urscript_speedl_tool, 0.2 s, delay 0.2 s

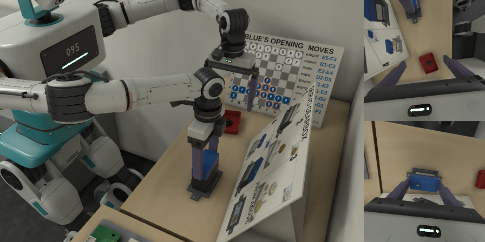R 52 644 641, 0 100 0, 46 0 89, 89. L 135 574 845, 0 100 0, -89 0 46, 128. Camera 720, -1 61 79, 100 2 0

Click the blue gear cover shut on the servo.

speedl(in_tool([-0.001, 0.001, -0.050, 0.00, 0.00, 0.00]), a=5) # right
rq_move(97) # right
speedl(in_tool([0.000, 0.000, 0.000, 0.00, 0.00, 0.00]), a=5) # left
rq_move(0) # left
